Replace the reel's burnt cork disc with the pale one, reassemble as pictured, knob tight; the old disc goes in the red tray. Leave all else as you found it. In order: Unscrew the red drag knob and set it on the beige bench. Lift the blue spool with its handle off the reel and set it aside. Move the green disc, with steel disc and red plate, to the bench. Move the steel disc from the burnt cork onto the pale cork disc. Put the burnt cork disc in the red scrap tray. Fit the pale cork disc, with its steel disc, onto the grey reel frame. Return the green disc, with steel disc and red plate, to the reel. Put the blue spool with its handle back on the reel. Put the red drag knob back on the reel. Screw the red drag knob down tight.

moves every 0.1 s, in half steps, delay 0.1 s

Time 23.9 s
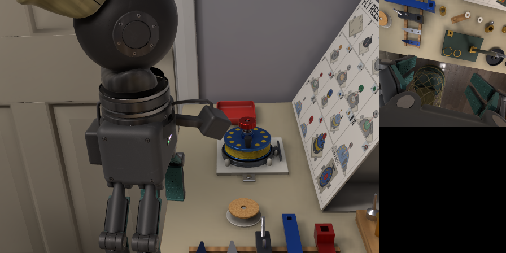C529 R484588351500600500484500401112e399448326

hold
B500500505
B500500517
B500500533
R501500504 B500500548
B500500559
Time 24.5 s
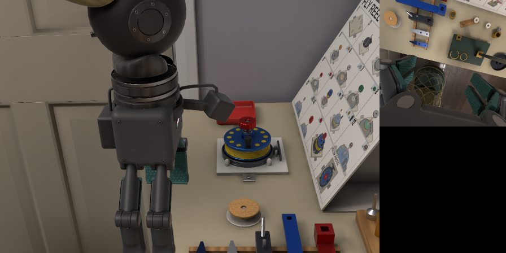C529 R487588361500600500490500400112e402448329

R501500504 B500500566
B500500568
B500500565
B500500560
B500500549
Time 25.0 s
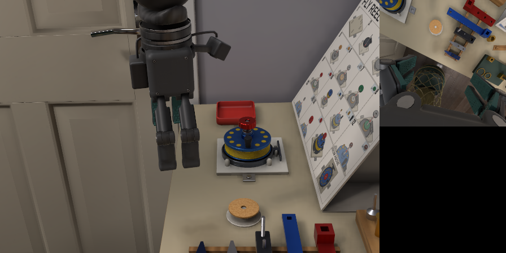C529 R489588401500600500515500401112e414448349

B500500533
R499498496 B500500517
hold
hold
R501500498
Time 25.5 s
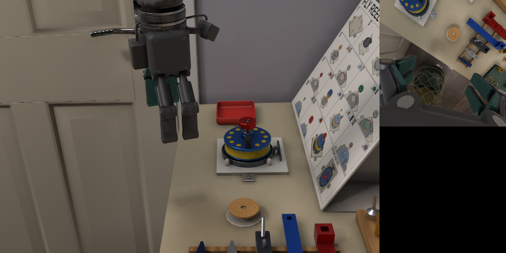C529 R488588414500600500523500403112e418448358

hold
hold
R508502513500506500460
R520506530500512500460
R533510551500520500460
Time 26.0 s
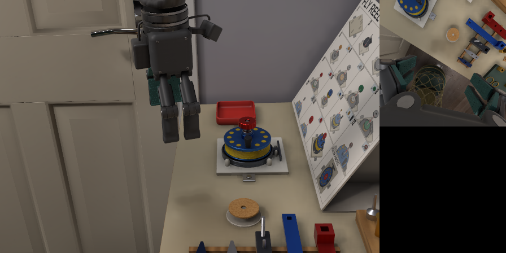C529 R489588415500600500520500402108e419449359

R543514567500526500460
R548516575500530500500
R552516577501532498500
R552516577501532498500
R550516576500532500500
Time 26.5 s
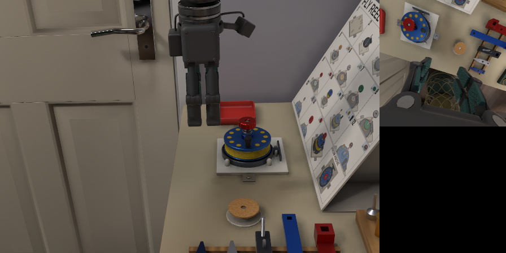C529 R502592434500600499494499400061e425457377

R550516578503532499500e530548563
R550516578503532499500e540550543
R549514574501530498500e546550532
R545516568501528498500e547550522
R536524556501526498500e546546513
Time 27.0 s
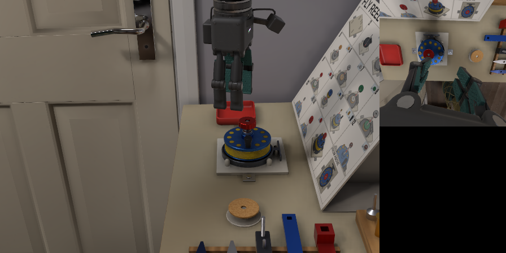C529 R515596455500600499465499406061e434470393

R527530539501524498500e539542511
R516532520503518499500e524528510
R506528506503516499500e512518508
R500516500501530498500e509508499
R498506499500550500500e503502499
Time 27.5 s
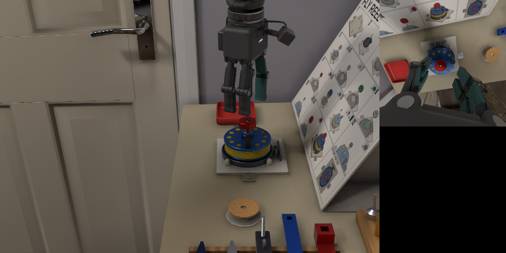C529 R520604462500600500446500416061e443480397

R500500500500568500500e500498500
R500498500500578500500e503500497
R500500500500564500500e501500498
R500500500500544500500e501500498
R500500500500526500500e504500493
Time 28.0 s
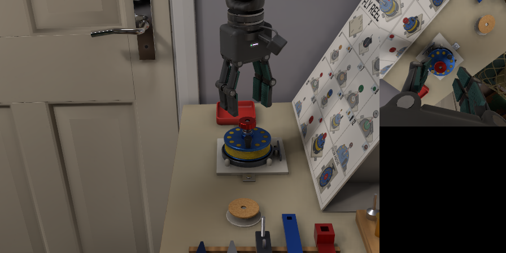C529 R520604462500600500408500460061e444480396

R500500500500514500500
Re504500493
hold
hold
hold
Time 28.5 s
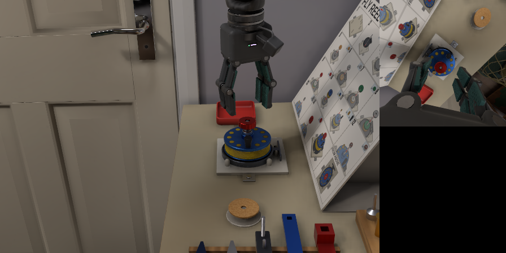C529 R520604462500600500405500469061e445480395

hold
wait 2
R501510503500514500487
R503522505500526500500
R502528507500532500500e504514512
R503528505501534498500e512516502
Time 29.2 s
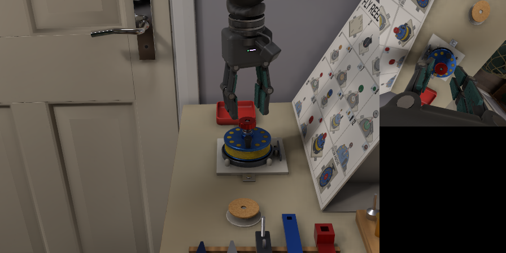C529 R521607463500600500402500481048e444482397

R501524503501530498500e509514503
R499522502500526500500e510512501
R499518502500524500500e515510494
R500516500500520500500
R500508500
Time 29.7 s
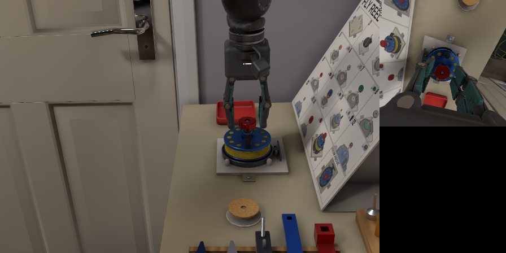C529 R521614463500600500400500508048e448486398

R500502500500504500500
hold
R500500500500500500472
hold
hold
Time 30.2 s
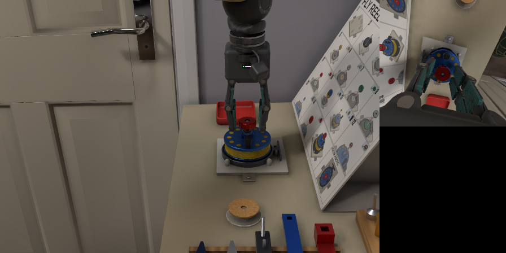C529 R521614463500600500401500511036e448486398

hold
hold
hold
R497498501500480500500
R497498501500456500500
R497498501500428500500
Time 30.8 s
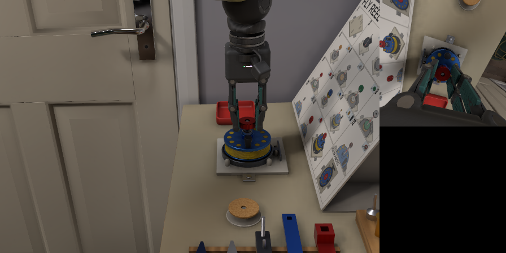C529 R521614463500600500400500501031e448486398

R497498501502404501500e542512444
R497498501502392501500
R497498501502390501500e546522439
R497498501500390500500
R497498501502390501500e544528443
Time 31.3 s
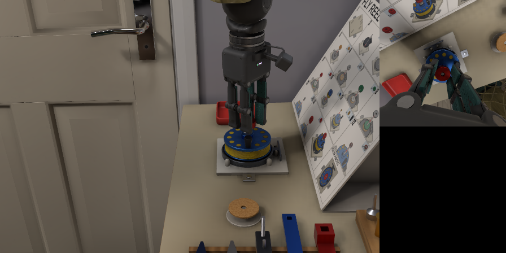C529 R521614463500600500437500422031e458490386

R498498499501392503500
R498498499499394502500e541534448
R498498499500392500500
R498498499499392502500
R498498499499392502500e533538458
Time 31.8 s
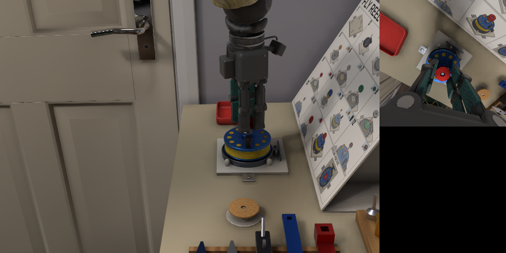C529 R521614463501600500533500406031e468497372

R498498499500392500500
R498498499500392500500e529540463
R498498499500394500500
R498498499500394500500e525538470
R499498497498394499500
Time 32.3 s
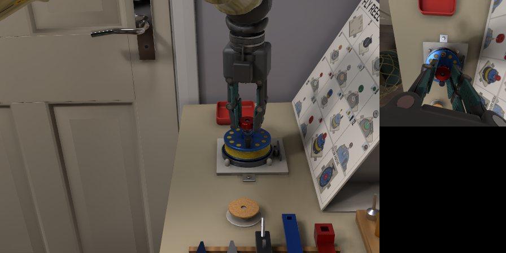C529 R521614464500600500598500479031e476507363

R499498497500394500500e520536477
R499498497500392500500
R499498497500394500500e517536480
R501498498498392499500
R501498498501392498500e516534484
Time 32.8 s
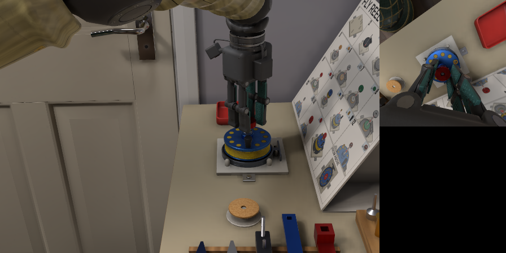C529 R521614464500600500570500571031e481517357

R501498498501392498500
R501498498500394500500e511530485
R501498498500402500500
R501498498501438498500
hold
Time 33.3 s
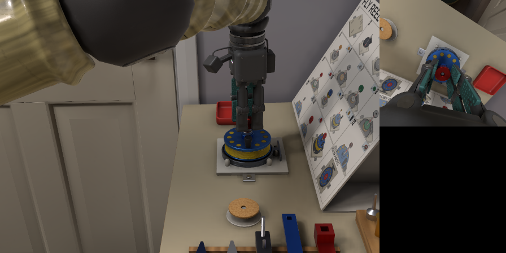C529 R521614463500600500482500598031e484525353

R501498498500498500500
R501498498500500500500
hold
R501498498500500500510
R501498498500502500500e501504496
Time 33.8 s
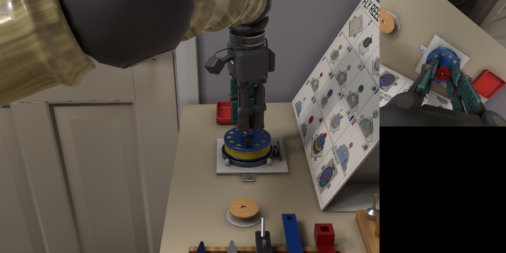C529 R521614463500600500478500598031e484525353

R501498498500506500500e501504496
R499500502500520500500e499498502
R499500504500540500500
R499500504500568500500
R497500501500592500500e490476511
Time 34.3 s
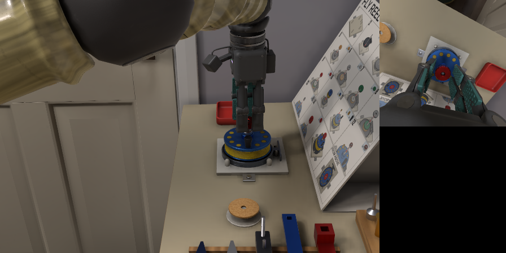C529 R521614464500600500501500600041e484525353

R498500499500602500500
R500500500500606500500e487470513
R500496500500608500500
R498498499500606500500e486470516
R501498498500606500500
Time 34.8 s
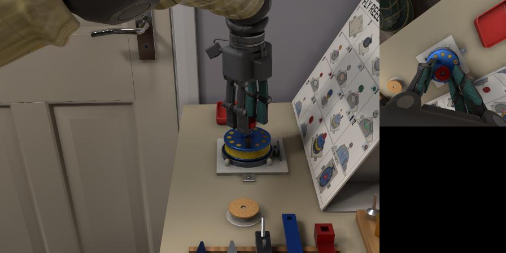C529 R521614463500600500584500555041e481517357

R501500498500604500500e483466520
R500498500500606500500
R497500501500606500500e481466525
R499500502500604500500
R500500500500606500500e476466528
